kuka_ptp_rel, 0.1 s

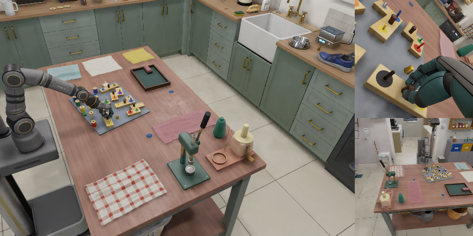R joints -16 4 -20 125 -12 15 18, 481 -32 47, 0 0 -100, 98 -21 0, 8, tips 13 31 104, 20 51 105, 5 51 105. Torso joints 522. Base. Camera 222 -1269 1084, 39 65 -65, 87 -48 4

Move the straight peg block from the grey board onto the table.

GRIP(0.0)
